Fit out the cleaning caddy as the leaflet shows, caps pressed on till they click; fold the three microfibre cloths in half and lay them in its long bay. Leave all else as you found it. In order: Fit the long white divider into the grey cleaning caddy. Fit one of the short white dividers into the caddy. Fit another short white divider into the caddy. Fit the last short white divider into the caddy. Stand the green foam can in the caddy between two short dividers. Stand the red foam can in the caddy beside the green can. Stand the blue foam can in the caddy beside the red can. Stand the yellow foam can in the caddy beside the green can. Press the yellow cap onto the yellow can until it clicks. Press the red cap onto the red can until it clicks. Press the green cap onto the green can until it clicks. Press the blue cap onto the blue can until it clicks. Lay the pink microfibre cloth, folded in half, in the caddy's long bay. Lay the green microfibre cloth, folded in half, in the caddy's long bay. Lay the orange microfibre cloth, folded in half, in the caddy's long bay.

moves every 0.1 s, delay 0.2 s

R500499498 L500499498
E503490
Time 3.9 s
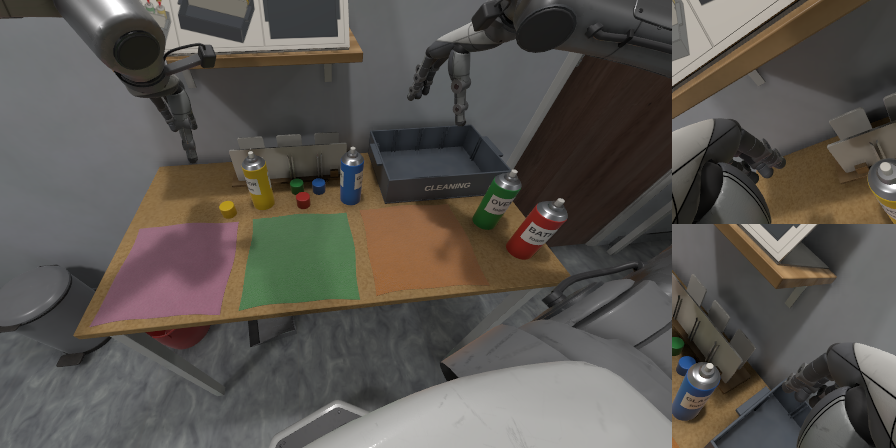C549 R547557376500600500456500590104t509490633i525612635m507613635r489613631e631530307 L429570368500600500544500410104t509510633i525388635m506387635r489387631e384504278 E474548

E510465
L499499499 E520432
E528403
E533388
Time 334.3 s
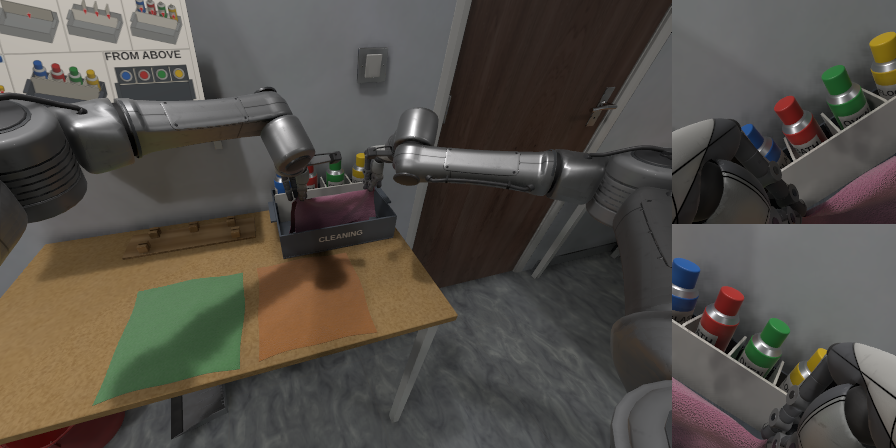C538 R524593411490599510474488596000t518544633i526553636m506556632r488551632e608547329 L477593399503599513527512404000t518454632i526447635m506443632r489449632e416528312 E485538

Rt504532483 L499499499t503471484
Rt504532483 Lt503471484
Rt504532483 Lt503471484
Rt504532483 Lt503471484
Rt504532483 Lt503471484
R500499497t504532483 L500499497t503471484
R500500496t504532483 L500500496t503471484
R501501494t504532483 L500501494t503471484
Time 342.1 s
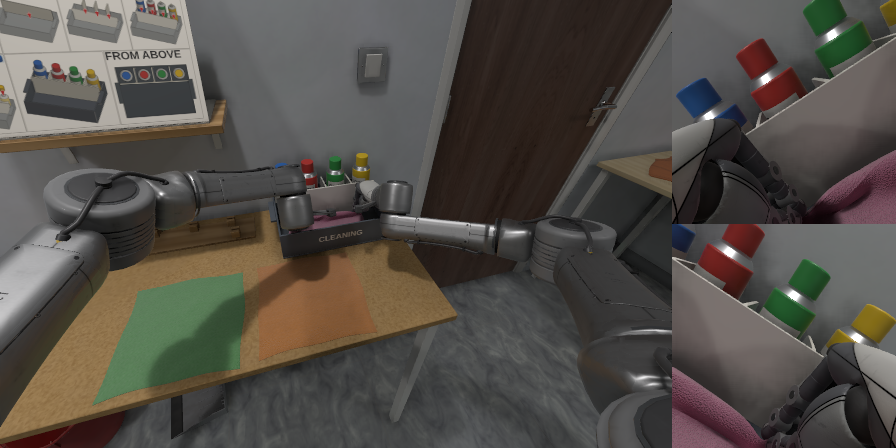C538 R519625429484593534478463590000t518544633i526553636m506556632r488551632e599578330 L472625417496592538527538411000t518454632i526447635m506443632r489449632e427550316 E485538

Rt504532483 Lt503471484
Rt504532483 Lt503471484
Rt504532483 Lt503471485
Rt503528486i493481491m500497499r500501500 L500499498t502475487i494519490m500502499r500499500
R500499497t501516495i496491496m500499501r500504500 L500498497t501486495i497508497m500501501r500496500
R500498496t499500500i499504499m501504502r500508500 L500498496t499502501i500494501m501496503r500492500
R501497496t499494502i499508501m501506503 L500497495t498508502i500492500m501495503
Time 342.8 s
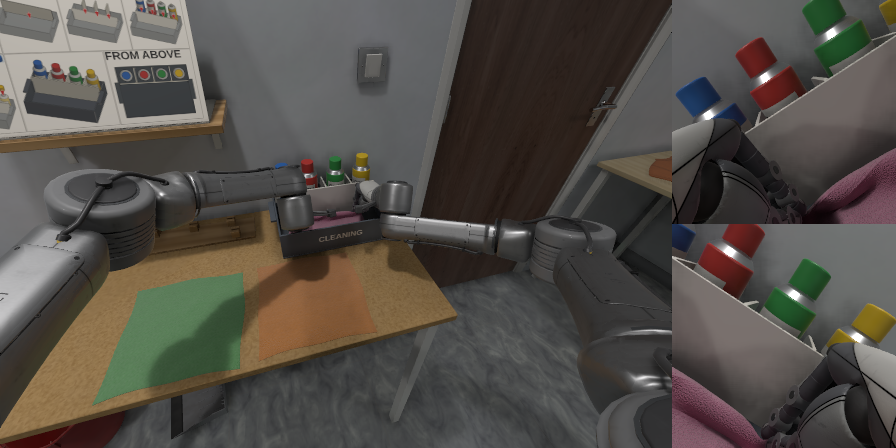C538 R519625429484593534478463590000t518544633i527554636m506556633r488553631e599578330 L472625417496593538527537411000t518453632i526446636m506443632r489447632e427550316 E485538

R500497496i498506499r500507500 L501498495t498510502i500490500r500492500
R500497496t499493501i498506499 L501498495t498509502i499491498m500496501
R500497496i499503499m500502500r500505500 L500498495t499503500i499496499m500499500
R500497496t499495500i500505500m500505500r500507500 L500498495t499503500i500496500m500496500r500495500
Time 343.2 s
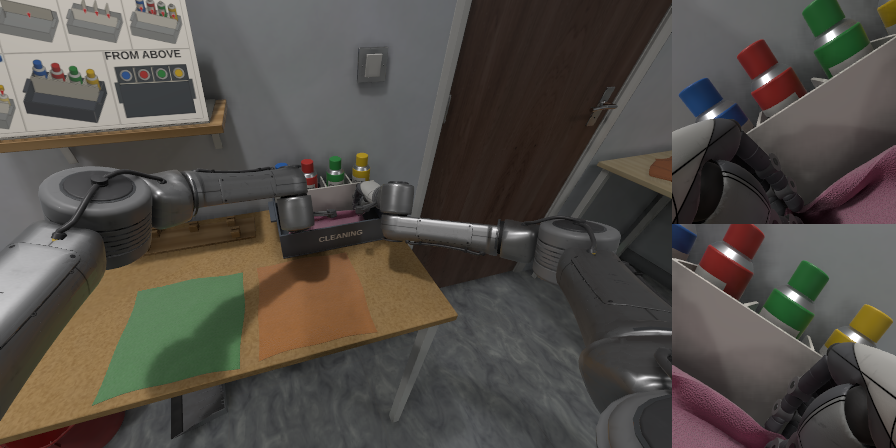C538 R519624427484593534478463590008t516538634i524563635m507562636r488562631e600578329 L473624415496593538527537411010t516462635i525436635m507437636r489437631e426549316 E485538

R500498496t499493500i501507501m500508500r500509500 L501498495t499505500i500495501m500494500r500493500
R500498496t499495500i501506500m500506500r500506500 L501498495t499506500i500494501
R500495497t500499500i500501500m500501500r500501500 L500496496t500502500i500498500m500498500r500498500
R500492498499500500500t500501500i500499500m500499500 L500493497499501500500
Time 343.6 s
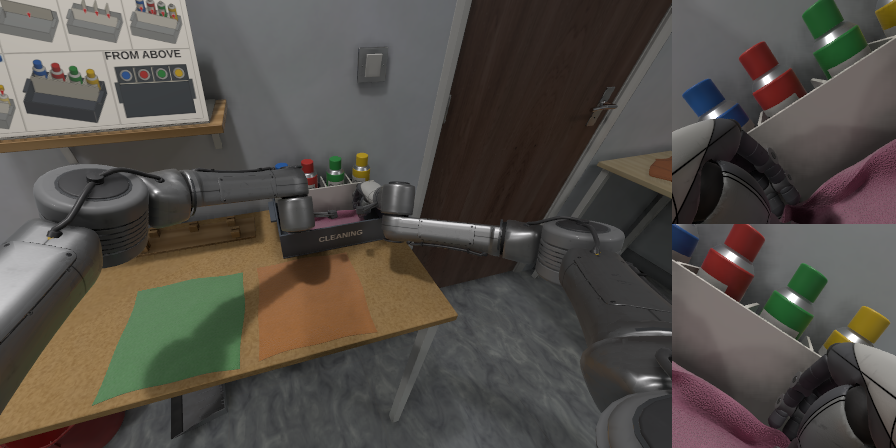C538 R519624426484593534478463590021t516532634i525569636m507569636r488570631e601578329 L473624414496593538527537411019t516467634i525432636m507432636r489431631e425548316 E485538

R500489498498500500500t500497500i500502500m500503500r500502500e498488505 L500489497498501500500t500502500i500499500m500498500r500498500
R500486497497500499500t500497500m500503500 L500485497497500499500i500497500
R500482497496500498500 L500482497496500499500t499503500m500497500r500497500
R500480497495499498500 L499481497495500499500r500498500
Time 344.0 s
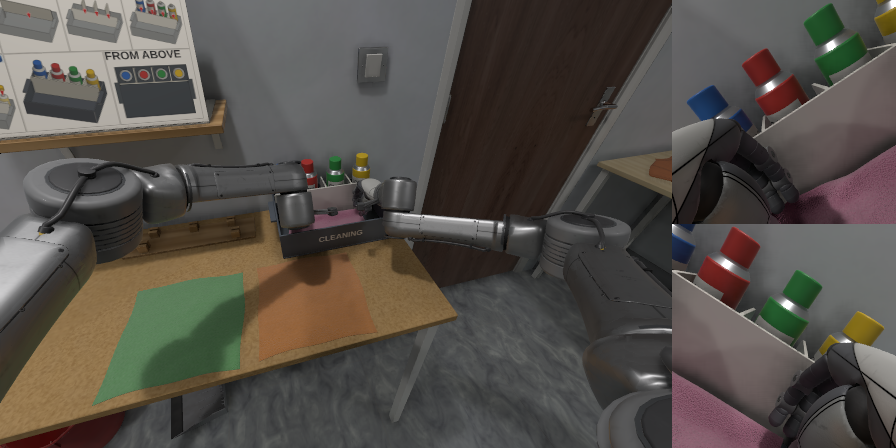C538 R519620425484593532478465591024t515531634i525571635m507571635r488571631e602574329 L473620413497594535527535410022t515468634i525430636m507430636r489430631e424545316 E485538

R500479496495499499500t500497500i500503500m500503500r500503500 L500480496495500498500t500503500i500498500m500498500r500497500
R500479496494500499500t500498500i500502500r500502500 L501479496494501498500t500502500m500498500r500498500
R501479496493500498500t500497500i500502500r500503500 L500479496493501498500t500503500i500497500m500497500r500497500
R500479495493499497500t500499500i500501500r500501500 L499480495493500498500i500498500r500499500
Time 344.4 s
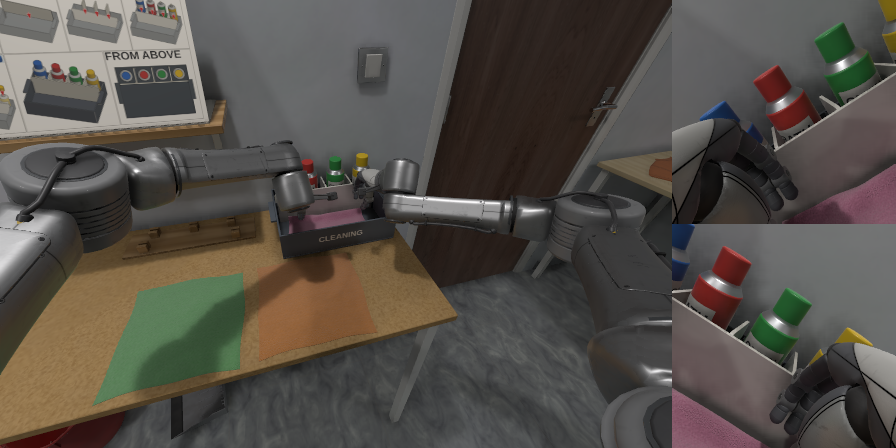C538 R520611424486596523477474594029t515528634i525574635m507574636r488574631e602565331 L474611411499597526527525407028t515471634i525427635m507427636r489426631e422540315 E485538

R500479495493499497500t500497500i500503500m500502500r500503500 L500479495494500498500t500503500i500497500m500497500r500498500
R501478495493500498500t500498500r500502500e495478504 L501479495493501498500t500501500
R501479495494500498500t500497500m500503500r500502500e494479505 L501481495494501498500t500503500i500498500m500498500r500497500
R500483496495500498500t500499500i500501500e494483505 L500484495495501498500t500501500r500498500
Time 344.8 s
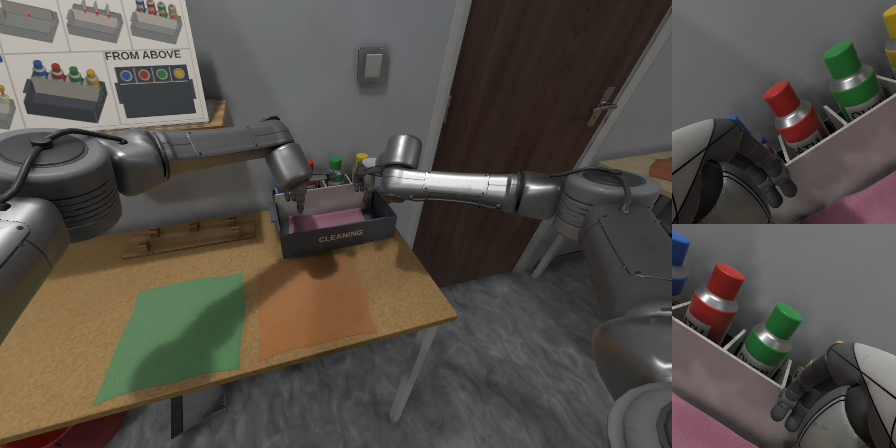C538 R521604422489598514475484596034t514526634i525576635m507575636r488577631e601555333 L474604410502598517527516405033t515474634i525424635m507424636r489424632e421536314 E485538

R499487497496500499500t500497500i500502500m500503500r500502500 L499488496496500498500t499503500i500498500m500497500r500497500
R499489498497499499500t499495500i500505500m500504500r500505500 L500490498497500499500t499505500i500495500m500495500r500496500
R500493498498499499500t499496500i500504500 L500494498498500499500i500496500r500496500
R500496498
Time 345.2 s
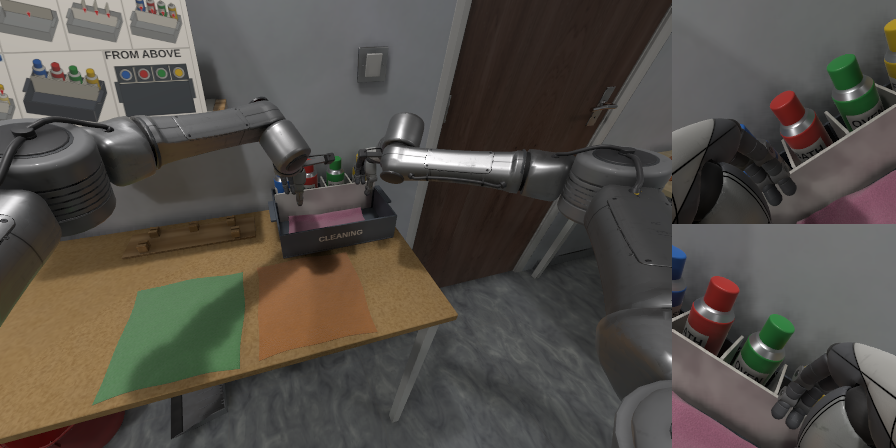C538 R521598421491599507474490596040t514523634i525579635m507579636r488579632e600548333 L475598408504599511527510404039t514477634i525422635m507421636r489421632e421534314 E485538

L499498498500500500500
hold
Rt500501500i500499500m499499500r500499500 Lt500499500m500501500r500501500
R498499495t500499500i500501500m499501500r501500500 L498499495t500501500i500499500m500500499r500499500
R495498490t500501500i500499500m500499500r500499500 L495499490t500499500i500501500m500501500r500501500
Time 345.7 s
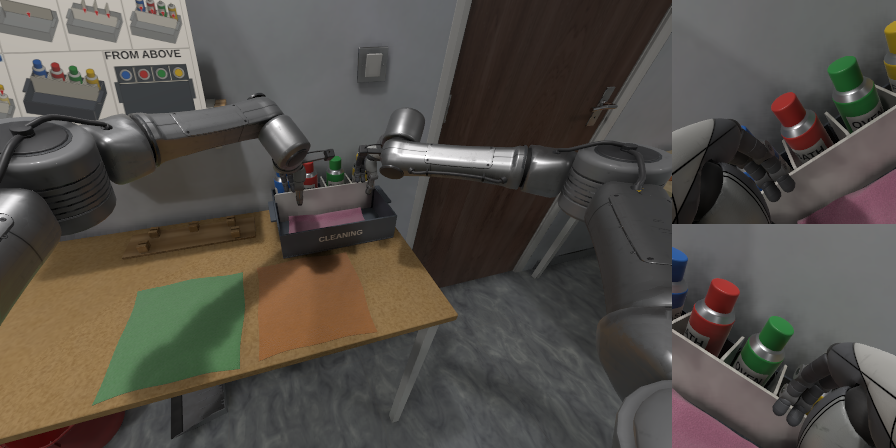C538 R521597420491599507474491596043t514521634i525581635m506581636r488582632e600548333 L475597408504599510527509404044t514479634i525419635m507419636r489419632e421534314 E485538

R490497483t500498500i500502500m500502500r500501500 L490497483t500502500i500498500m500498500r500498500
R486497477499500500500t500500499i500499500m500500499r500499500 L485496476499500500500t500500499i500501500m500500501r500500499
R483497472t499497500i500503500m500503500r500503500 L483497471t500503500i500497500m500497500r500497500
R481496469499500499500t500499500i499500500m501500500r500501500 L481497469498500499500t500501500i500499500m499500500r501500500
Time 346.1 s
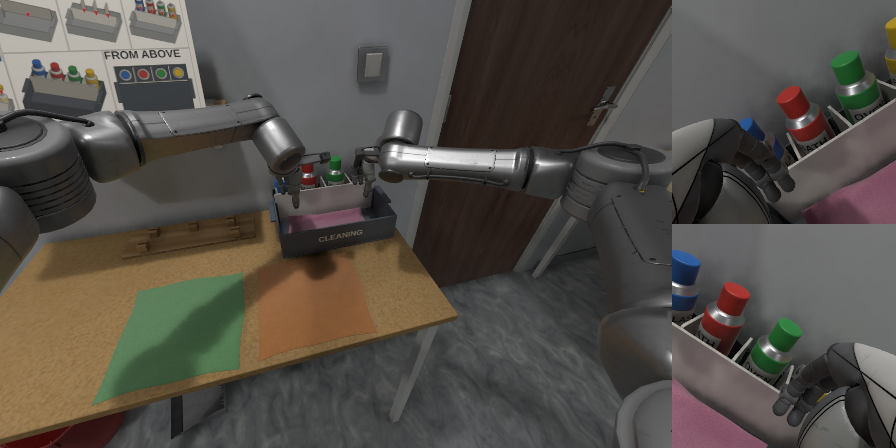C538 R517597414491599506474491596045t514520634i525582635m506582635r489582632e601548333 L471597402504599510527509404046t514480634i525418635m507418635r489418631e413531312 E485538

R480496467498500499500t499496500i500504500m500503500r500504500 L481497468t499503500i500496500m500497499r500497500
R480496466t500500499i500501500m499500500r500500499 L481497467498500500500t500500501i500499500m500500499r500500499
R481497467t500497500i500504500m500504500r500503500 L480497467498500500500t499503500i500497500m500496500r500496500
R481497467498500499500t500500501i500501500m500501500r500501500e493496504 L480497467498500500500t500501500i500501500m500500501r500499500
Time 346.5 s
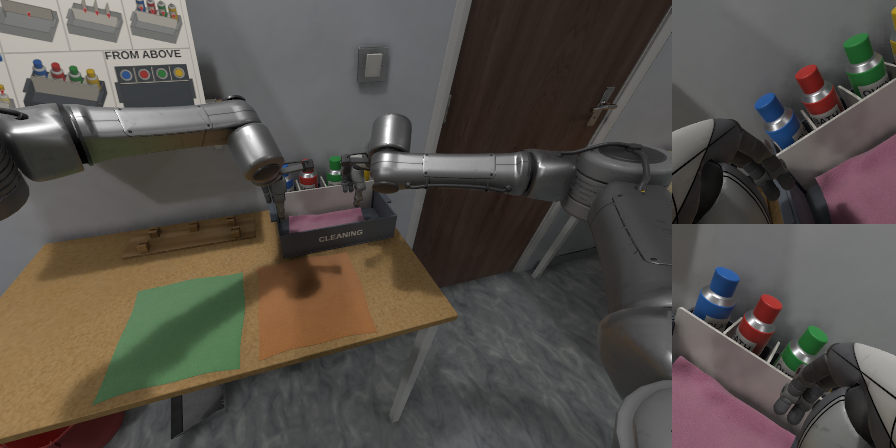C538 R509595401491599505474493596050t513518634i525584635m506584635r489585631e601548333 L463596389505599509527508404050t513482634i525416635m506416635r489416631e401526306 E485538

R478499469t499496500i500503500m500504500r500504500 L478499468498500500500t499503500i500497500m500496501r500496501
R475501472t500499500i500499500m500501500r500501500 L475501471498500500500t500500499i499500500m500501500r500501500
R472503474t499497500i500503500m500503500r500503500 L472503474498500500500t500503500i500496500m500497500r500497500e474496483
R471505475499500499500t500499500i500501500m501500500r500499500 L471505475498501500500t500500499i501500500m500500499r500501500
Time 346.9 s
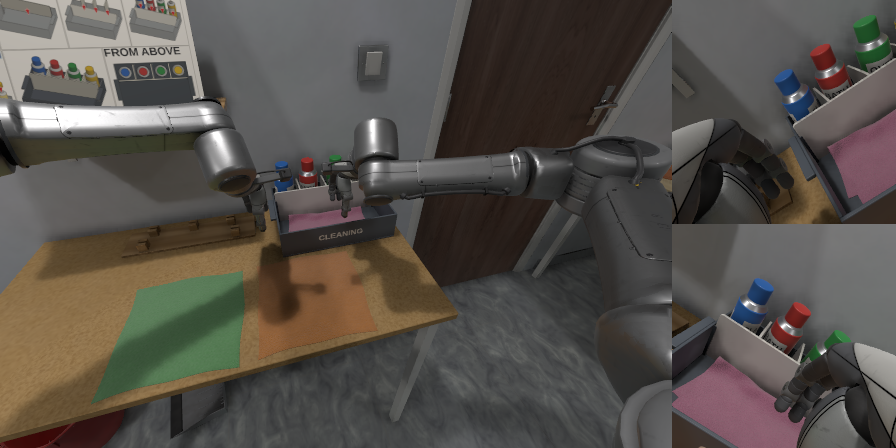C538 R498595386492600504474494596055t513515634i525586635m506587635r489587631e597546336 L452595374505600508527506404054t513484634i524414635m506414636r489413631e388522298 E485538

R471505475t500497500i500504500m500503500r500503500 L470506475t499503500i500497500m500496500r500497500
R471506475t500500499i500501500m500501500r500501500 L470506476t500501500i500501500m500499500r499500500
R470505476499500500500t500497500i500503500m500503500r500504500 L471505477498500501500t499504500i500497500m500496500r500496500
R470505475t500499500i500499500m499500500r500501500 L471505476t500500501i500499500m500501500r500499500
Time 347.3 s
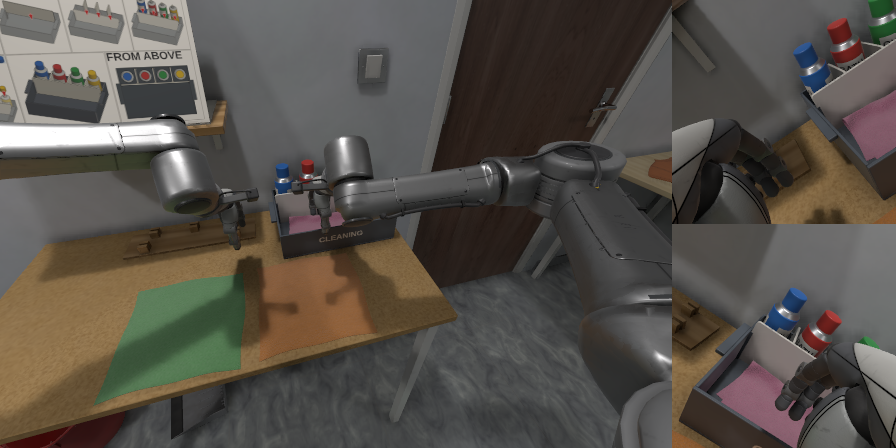C538 R487598377493600503475495597059t512513634i525589635m507589635r489589631e587550340 L441599365505600507526505404058t513486634i525412635m506411635r489412631e376523289 E485538

R471505475500501499500t499497500i500503500m500503500r500503500 L471505476t499503500i500496500m500497500r500496500
R471505475500501499500t500501500i500501500m500501500r500499500 L472505476499501500500t500499500i500499500m500501500r500499500
R471505475t500497500i500504500m500503500r500503500e467503507 L472506476t499503500i500496500m500496500r500497500
R472506476499500499500t500500501i500499500m500499500r501500500 L471506476t500501500i500500499m500499500r500501500e483499473
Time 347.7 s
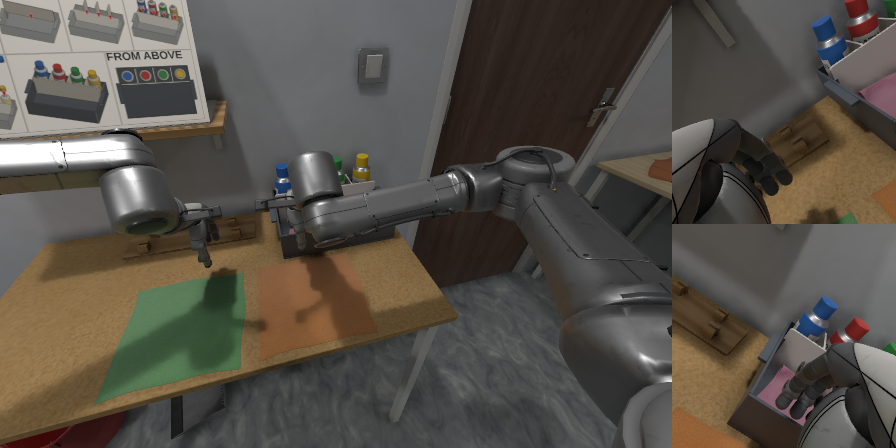C538 R472601366493600502476496597063t512512634i525591635m506591635r488591631e574553344 L427601354505600505525504403062t512488634i525410636m506410635r488409631e366523277 E485538

R472505476t499496500i500503500m500503500r500504500 L471505476499500501500t499504500i500497500m500496500r500497500e483498473
R473504476t500499500i500501500m500501500r500501500 L472503477t500501500i500499500m500499500r500499500e484500473
R473506475t499497500i500504500m500504500r500503500 L473506476498501500500t499503500i500496501m500497500r500496500e485504471
R472505476499500500500t500499500i500501500m500501500r500501500 L472506477t500501500i500499500m500499500r500499500e486502469
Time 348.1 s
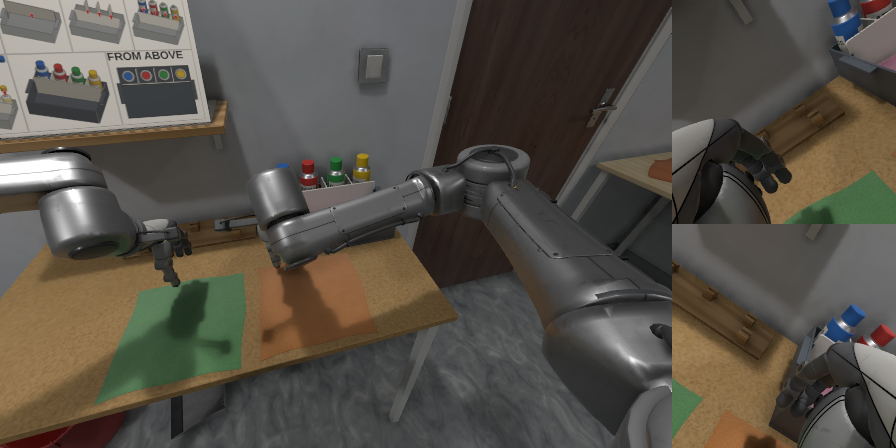C538 R462604357495600501476497597067t512509634i525593635m506593635r489594631e559554346 L415604345504600505525504403068t512491634i525407635m507407635r488407631e358523264 E485538

R474508477t500497500i500503500m500503500r500503500 L473508478t500503500i500498500m500497500r500497500
R476512478500501499500t500499500i500501500m500501500r500501500 L477512479499500501500t500501500m500499500r500499500
R480518479t500498500i500502500m500503500r500503500 L480518481t500503500i500498500m500497500r500497500
R483524481m500501500r500501500 L483524483499501501500t500501500i500499500m500499500r500499500
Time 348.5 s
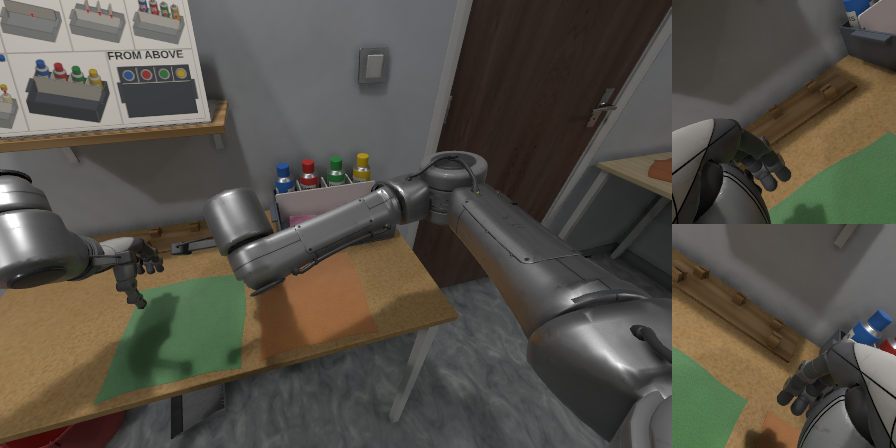C538 R450608347496600501476498597072t511507634i525595635m506595635r489596631e545557346 L403608336504600503524502403072t511493634i525405636m507405635r488404631e352524251 E485538

R487526484499500500500t500498500i500502500m500502500r500502500 L487525485t500502500i500498500m500498500r500498500
R489523486499500499500i500501500 L489522487499500501500
R491517489i500501500 L491517490
R494513491i500501500m500501500 L493513492t500501500
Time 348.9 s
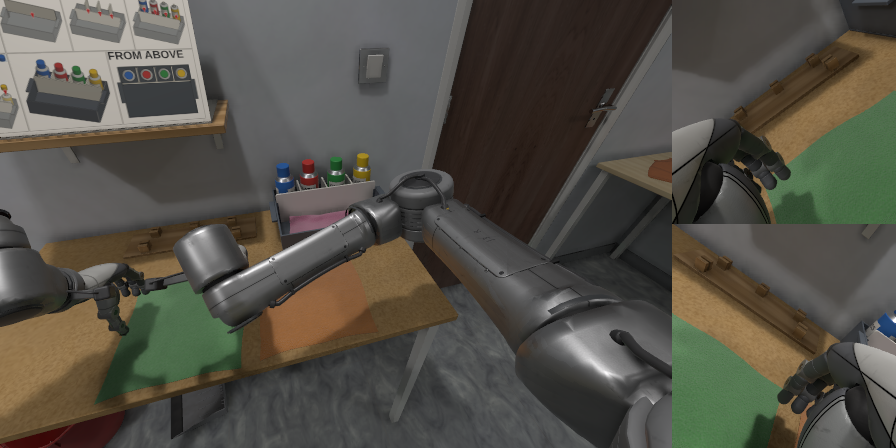C538 R443618340497600500477499597075t511505634i525597635m506597635r489598631e536565344 L397618329503600502523501403075t511495634i525403636m507403635r488402631e350528245 E485538

R497507495 L496507495
R500502498
L501499499
hold
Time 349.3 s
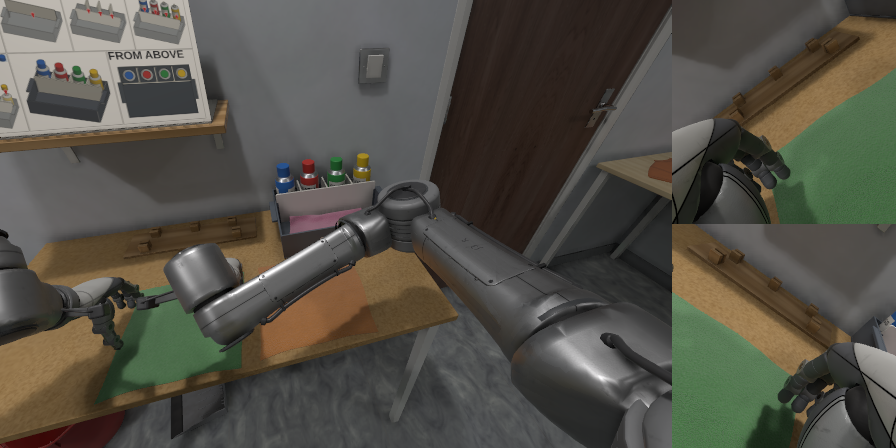C538 R441622338497600500477499597077t511505634i525598636m506598635r489598631e533568343 L394622327503600501523501403076t511495634i525403636m507403635r488402631e349530244 E485538

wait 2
L502499500
R502499500
L502499500
hold
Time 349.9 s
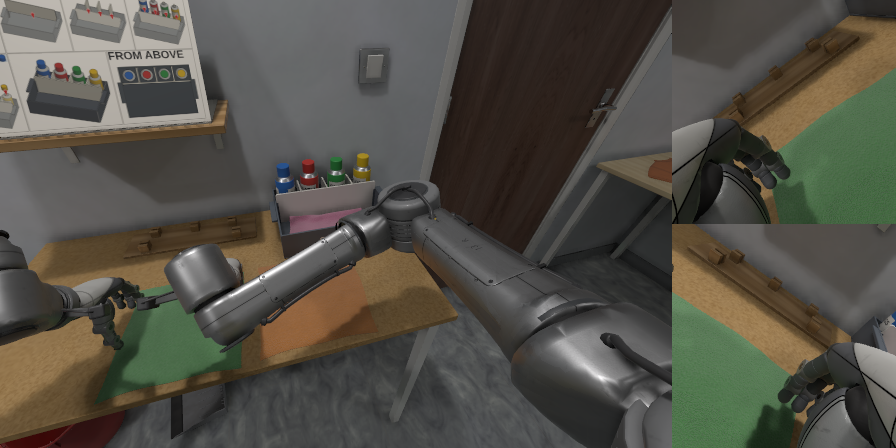C538 R441622338497600500477499597077t511505634i525598636m506598635r489598631e533568343 L394623328502600501523501403076t511495634i525403636m507403635r488402631e349530244 E485538

hold
R501500499
R501504499 L501504499
R501509499 L501508499
R500511499 L500510500
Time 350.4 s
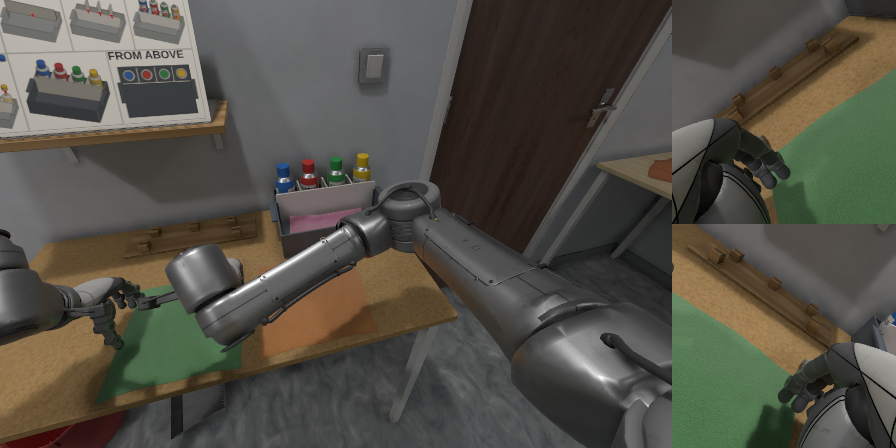C538 R441623338497600500477499597077t511505634i525598636m506598635r489598631e533569343 L395623328502600501523501403076t511495634i525403636m507403635r488402631e349530244 E485538

R500510499e499503499 L501510500
R501509499 L501509499
R502507499 L501507499
R501506499 L501505499
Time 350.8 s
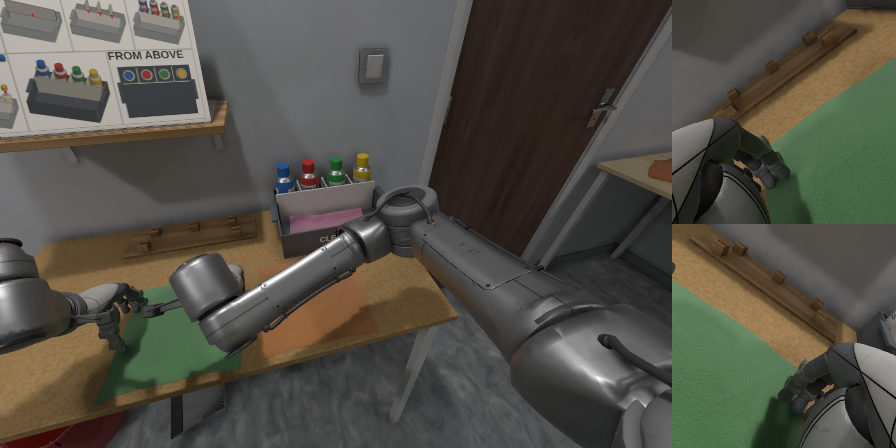C538 R441628338497600500477499597077t511505634i525598636m506598635r489598631e533571342 L394628328502600501523501403076t511495634i525403636m507403635r488402631e349533246 E485538

R501504499 L502504499
R501503499 L502503499
R501502499 L501502499
hold
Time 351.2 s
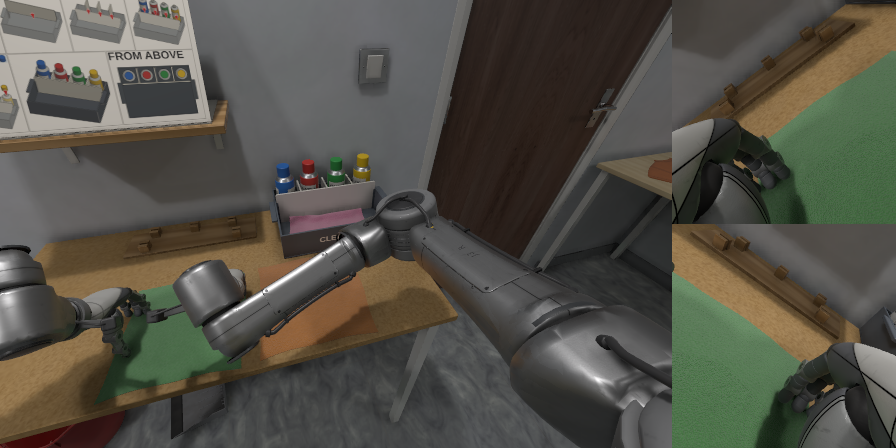C538 R441631338497600500477499597077t511505634i525598636m506598635r489598631e533572342 L394631328502600501523501403076t511495634i525403636m507403635r488402631e349534247 E485538

hold
hold
Lm500499500
hold
Rt500499500
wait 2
R501501500t500499499 L501501500t500501499
R501502500 L501502500
Lm499499501
R501502499m501500501
hold
Lm500498501
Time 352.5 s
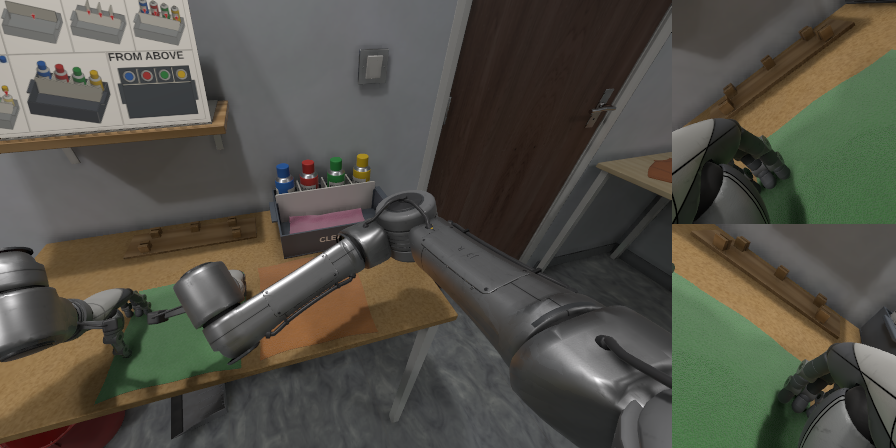C538 R441631338497600501477499597077t511504633i525598636m506598635r489598631e533573342 L394631328502600502523501403077t511496633i525403636m506403635r488402631e349535247 E485538

hold
Rt500500501 Lt500499501
Lm500497501
hold
Rt500502500i500499500m500498501r500498500 Lt500498500i500501500m500501501r500502500
Rt501504500i500495500m500495500r500495500 Lt501496500i500504500m500505500r500505500
L501503499
Rt501504500i500495500r500495500 Lt501495500i500505500m500505500r500505500
Rt501505500i500495500m500499500r500495500 Li500505500m500501500r500505500
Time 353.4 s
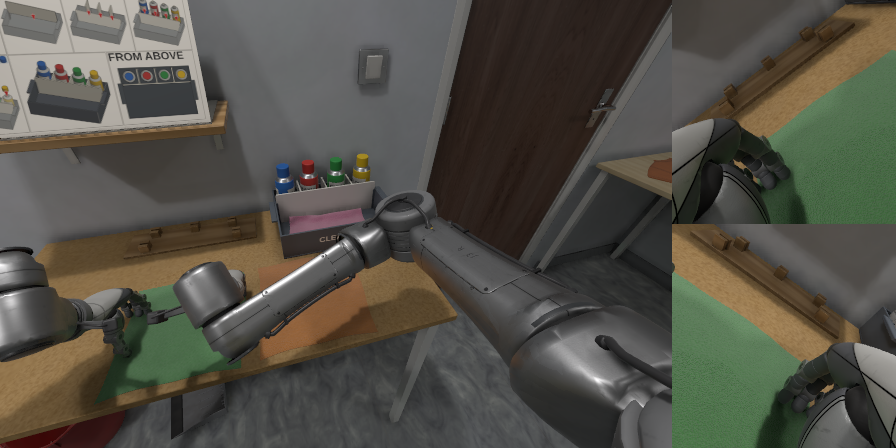C538 R441631338497600501477499597075t511505634i525595636m506597635r489595631e533573342 L394631328502600502523502403075t511495634i525405636m507404635r488405631e349535248 E485538

R501503499i500495500r500495500 Li500505500r500505500
Rt501505500i500495500r500495500 L501502499t501494500i500505500r500505500
Rt501506500i500495500m500499500r500495500 Li500505500m500501500r500505500
Ri500495500r500495500 Lt501494500i500505500r500505500
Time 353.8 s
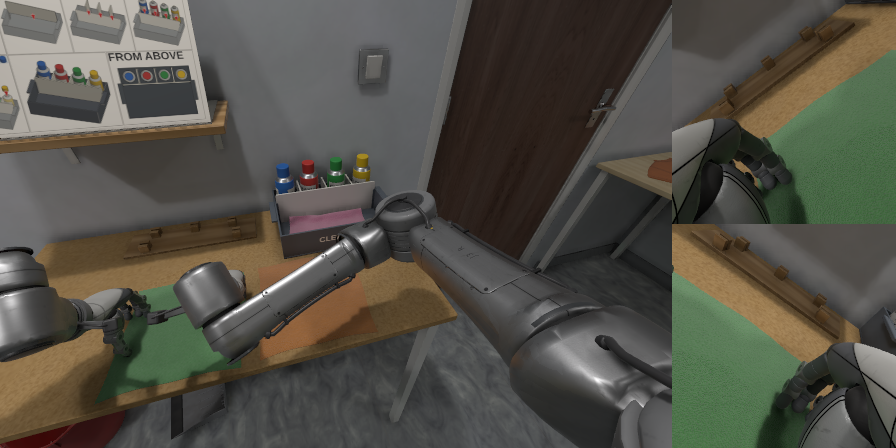C538 R441631338497600500477499597071t511506634i525589636m506598635r489589631e533573342 L394631328502600502523501403071t511494634i525411636m507403635r489411631e349535248 E485538

Rt501506500i500495500m500499500r500495500 L501503499i500505500r500505500
R501502500i500495500r500495500 Lt501494501i500505500r500505500
Rt501507501i500495500r500495500 Lt500498501i500505500m500500501r500505500
R501503500i500494500r500495500 Lr500505500
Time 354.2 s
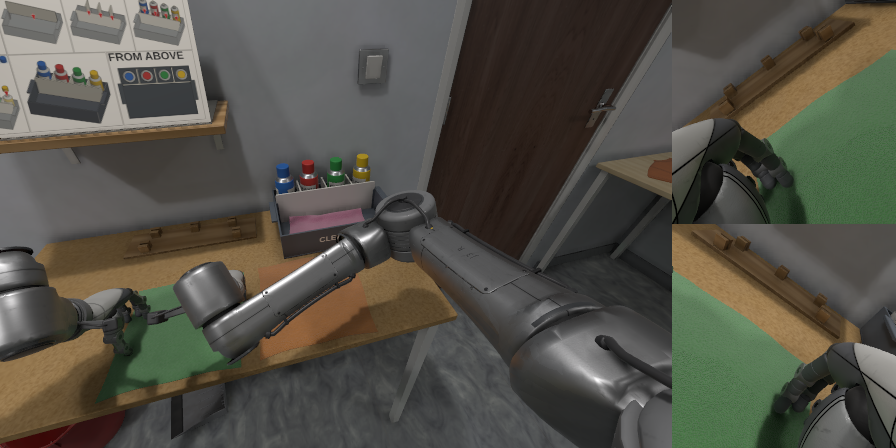C538 R441631338497600500477499597068t511507634i525584636m506598635r489583631e533573342 L394631328502600502523501403068t511493634i525413636m507403635r489417631e349535248 E485538

Rr500495500 Lt500499500i500506500r500505500
Rt501505500i500494500r500495500 L501503499t500501499i500506499r500505500
R501503500i500493500r500495500 Li500506500r500505500
Rt500506500i499495499m500498501r500508500 Lt500501500i500506500r500505500
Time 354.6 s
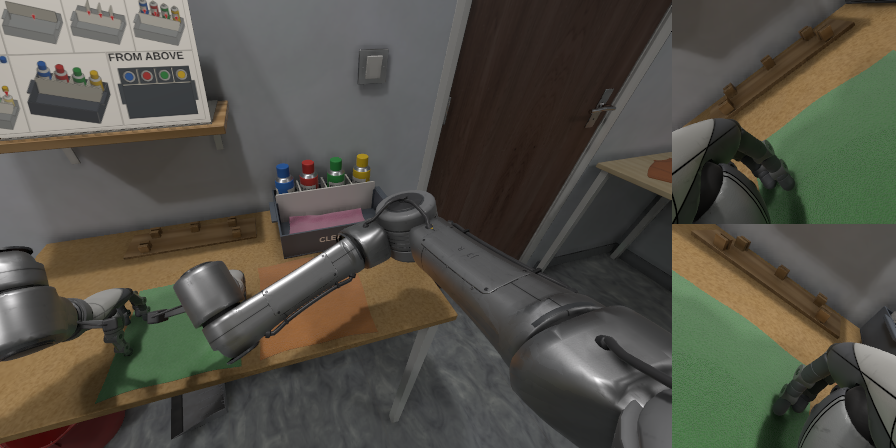C538 R441631338497600500477499597065t512508634i525582636m506598635r489576631e533573342 L394631328502600502523501403066t511493634i525418636m507403635r489424631e349535248 E485538

R501502499t501522498i499486497m500493500r500508500 Li500505500r500505500
Rt503536493i498478494m500488499 Li500506499r500505500
R501503499t503540490i498479493m500485498r499500500 Li500507500r500505500
Rt503532490i498482495m500483498r500495500 Lr500505500
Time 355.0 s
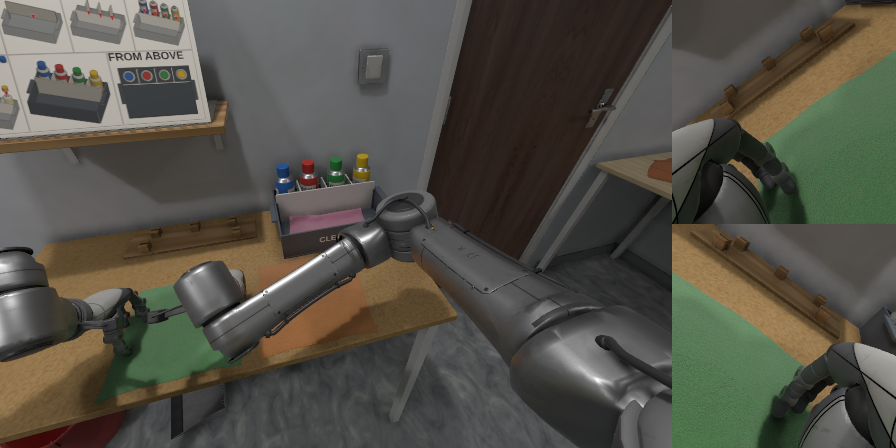C538 R441631338497600500477499597051t513516634i524572634m506595635r489581631e533573342 L394631328502600502523502403064t511494634i525423636m507404635r489430631e349535247 E485538

Rt500517494i499487497m500483498r500492500 Li500504500r500505500
Rt500513495i499487497m500486498r500490500 L501502498i500506500r500505500
R501502499t500516493i499485495m500488498r500489500 Li500507500m500499500r500505500
R501503500t501519492i498483494m500492499r500491500 Lt501492500i499505499m500502500r500493500
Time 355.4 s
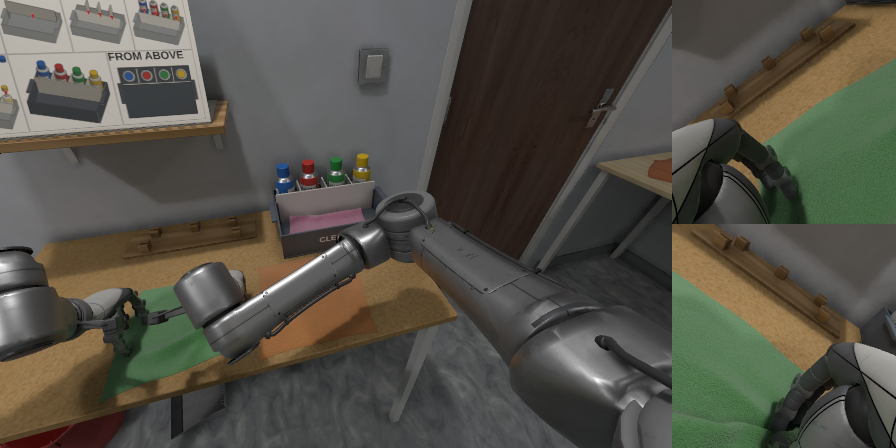C538 R441631338497600500477499597007t518543629i523558632m506575632r489574631e533573342 L394631328502600502523502403062t511494634i526428636m507404635r489437632e349535247 E485538

Rt501520492i498482494m500494500r500493500 Lt502476498i498513495m500507499r500485500
Rt501521491i497482493m500496500r500494500 L502504498t503462494i497521492m500513499r500486500
Rt502523490i497480492m500496500r500494500 Lt504459490i497523491m500515498r500495500
Rt502524489i495480492m500495500r500495500 Lt503466490i498516495m499515498r500504500
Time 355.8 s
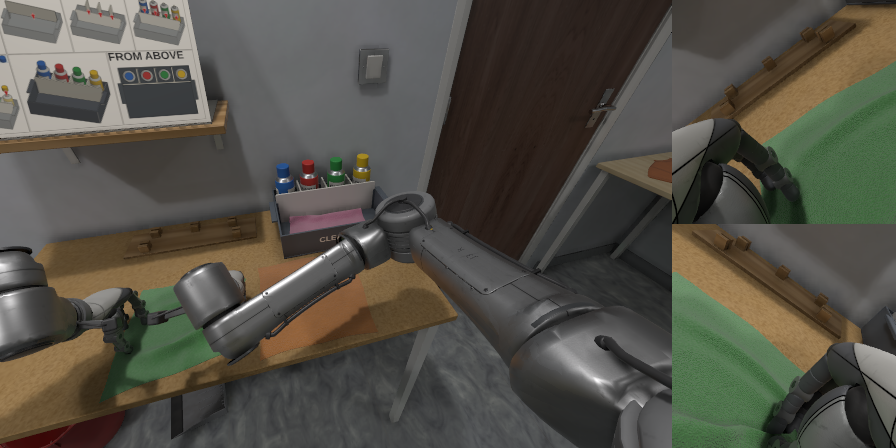C538 R441631338497600500477499597002t518543630i525556634m506567632r489564632e533573342 L394631328502600502523501403038t514479633i524441632m507409635r489426632e349535248 E485538

Rt502525488m500495499r500496500 Lt500483493i498512497m499516498r500508500
Rt502526488i493480491m500495499r500496500 Lt500484494i498514496m500514498r500509500
R501499500500500500500t503528487i494478490m500495499r500496500 L501499500500500500500t498512505i501490504m500495502r500501500
Rt503528487i493478490 Lt498508505i500492504r500502500
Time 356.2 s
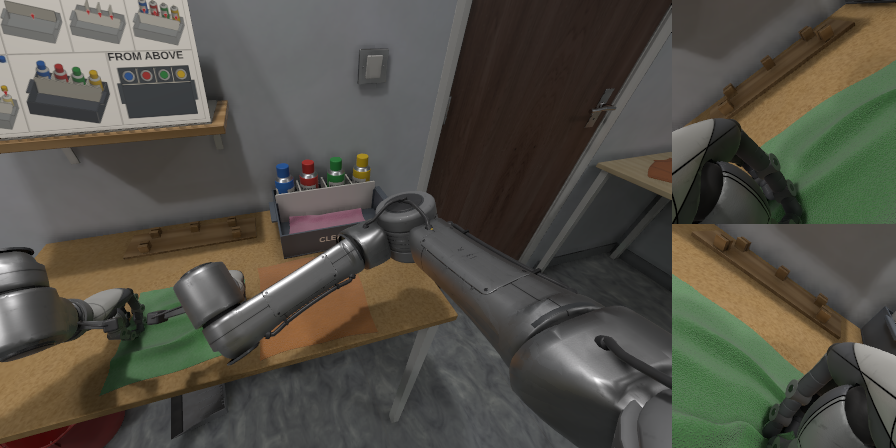C538 R440631338496600500477499597000t518543631i526554635m506564632r489559632e533573342 L394631328502600502523501403006t517459630i525450632m506423633r489432632e349535248 E485538

Rt503529486i493477489m499495499r500497499 Lt499504504i502497503r500504500
Rt503531485m499495498r500497499 Lt500499502i501500502m500494501r500506500
Rt504532484m500494498r500497500 Lt500497501i501502501r500506500
Rt504532484 Lt501496500i500502499r500506500
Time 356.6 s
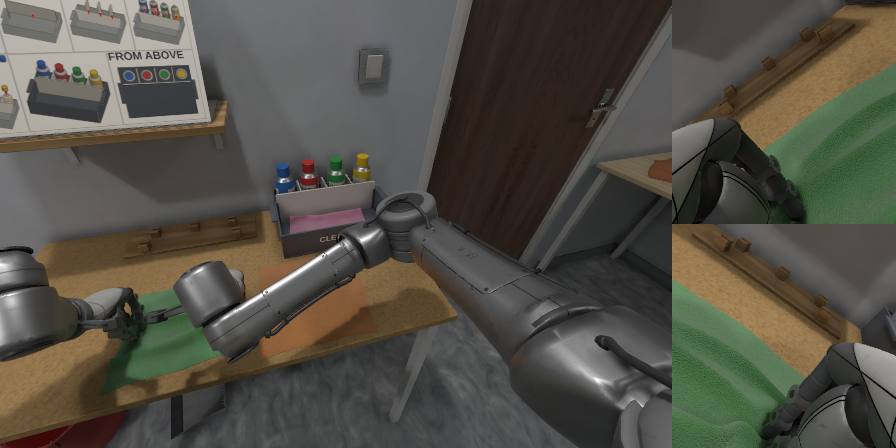C538 R440631338496600500476499597000t517542632i526554636m506561632r489554631e533573342 L394631328502600502523502403016t516463634i525447635m506415635r489437632e349535247 E485538

Rt504532484 Lt501495500r500506499
Rt504532484r500499500 Lt501494500r500506499
Rt504532484 Lr500506500
Rt504532484 Lt501492499
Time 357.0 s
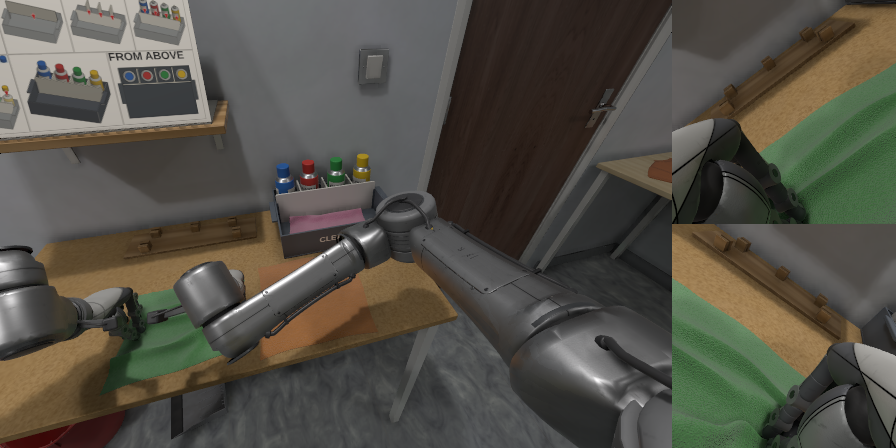C538 R440631338497600500476499597000t517543632i526554636m507560633r489553632e533573342 L394631328502600502523501403013t516462635i524451634m506414635r489443631e349534247 E485538

Rt504532484 Lt502491499r500504500
Rt504532484 Li501499500r500499500
Rt504532484m499495498 Lt503478492i498507497m500505499r500490500
Rt504532484 Lt505465484i496514493m500510498r500490500
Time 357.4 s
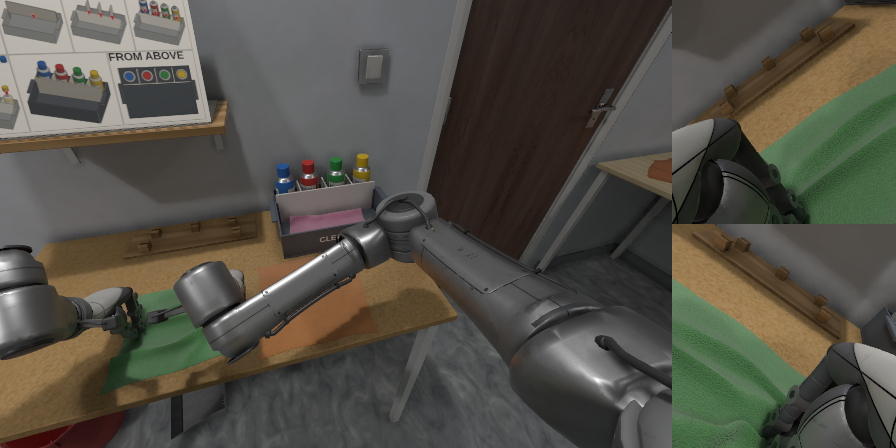C538 R440631338496600500476499597000t517543633i526554636m507560633r489552632e533573342 L394630328502600502523501403013t516461636i524450634m506414635r489448632e349534248 E485538

Rt504532484 Lt506457477i494518490m500512497
Rt504532484 Lt505460479r500498500
Rt504532484m500495498 L501501500t505463480m500504499
R501500499t504532484 Lt504466481r500501500
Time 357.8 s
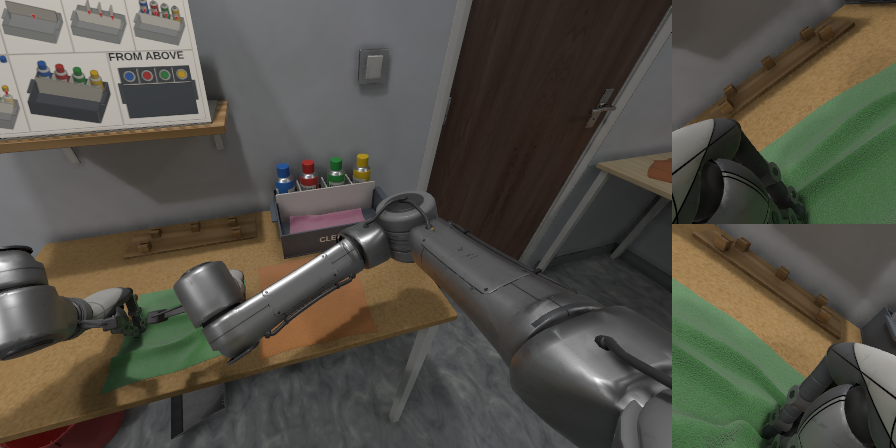C538 R440631338497600500476499597000t517543633i526554636m506560633r489552632e533573342 L394631328502600502523501403001t518452634i526446636m506425633r489438632e349535248 E485538

Rt504532484r500499500 L501499499t504466481
Rt504532484 Lt504466481
Rt504532484 Lt504467481m500501500
Rt504532484 Lt504467481
Rt504532484 Lt504467481i492522489
R501499500t504532484 Lt503472485i493520491m500501501
R501497500t504532484 Lt500491495i497505498m500503502r500496500
R501494499t504532484 Lt498511500i499493499m500504502r500493500
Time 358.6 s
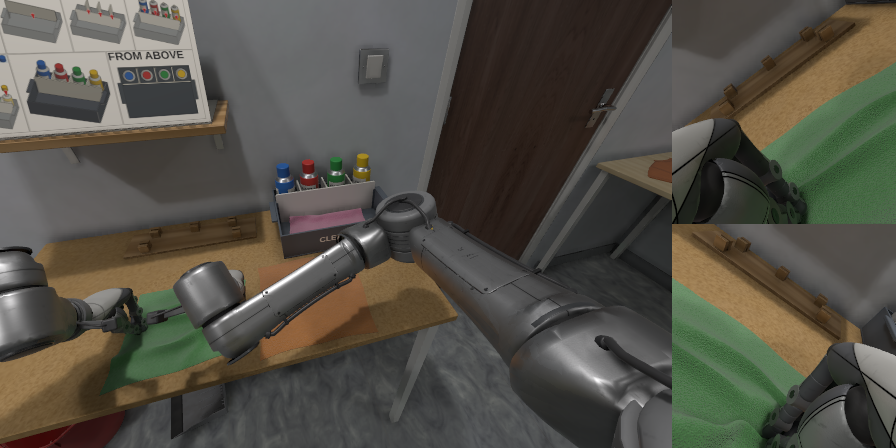C538 R441631338497600500476499597000t517543633i526555636m506560633r489551632e533573342 L394631328502600502523501403000t519450633i527445636m506427633r489439632e349535247 E485538

R500491499500500501500t504532484 Lt497516501i499487501m500504502r500493500
R500489499t504532484 Li500487500m500504501
R500488499t504532484m500495498 Li499488500m500503501
R500488499t504532484 Li499491499
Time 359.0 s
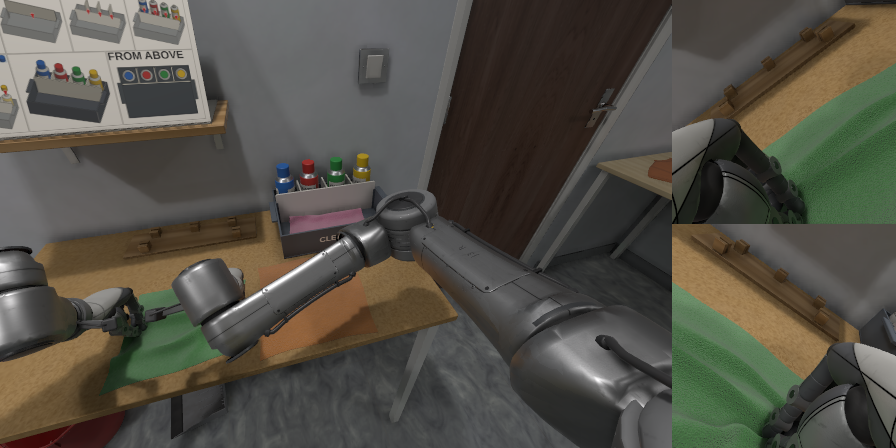C538 R440628338496600500477499597000t518543633i526555636m506560633r489551632e533572342 L394631328502600502523502403011t517461634i525439636m506430635r489433631e349534247 E485538

R500487500500501501500t504532484 Lt500501500m500504500r500501500
R500488500t504532483m500494497 L501499499t500501500i500493500m500502500r500499500
R500490499t504532483 L501497499499500500500t500501500m500502499
R501492499t504532483 L502495498t499505500i500491501m500498499r500495500
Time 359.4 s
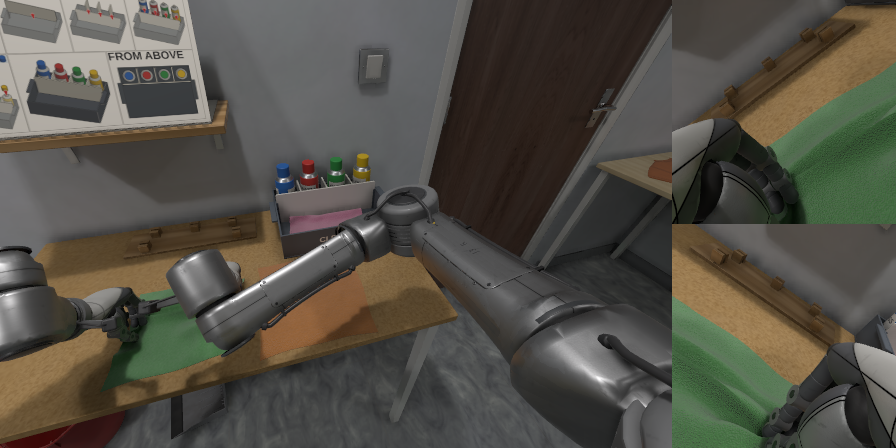C538 R440623338495600500477499597000t518544633i526555636m506560633r489551632e533569343 L394630328502600502523502403019t516466634i524431634m506431636r489432632e349534247 E485538

R501493499t504532484 L502493498t499504500i500492501m500496499
Rt504532484 L502493498t499504500m500495500r500496500
Rt504532484 L502495497t499505500i500498500m500493500r500495500
Rt504532483 L502497498t499508500i500498500m500491500r500492500
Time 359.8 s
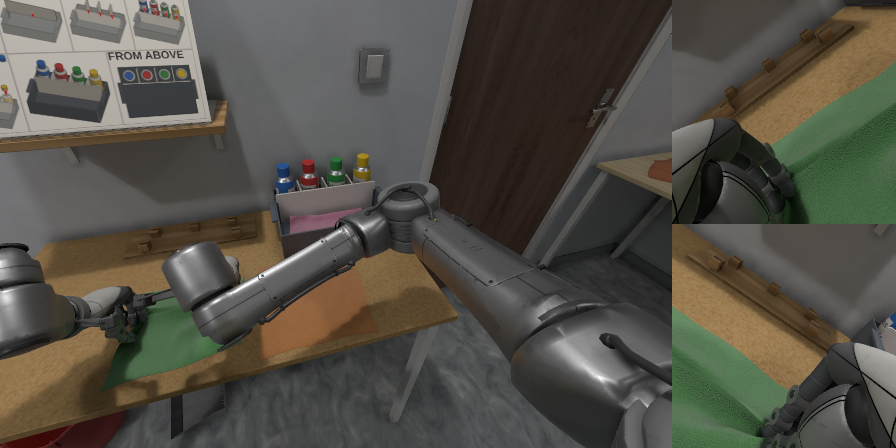C538 R440620338495600500477499597000t518544633i526555636m506559633r489551632e533568343 L395629327502600501523501403029t515471634i524422635m506429635r489428632e349533246 E485538

Rt504532483 Lt498510500i500495500m500489500r500490500
Rt504532483 Lt498511500i501492500m500489500r500489500
Rt504532483 Lt498511500i500490500m500489500r500489500
Rt504532483 L501499499t498511499i500490500m500490500r500489500
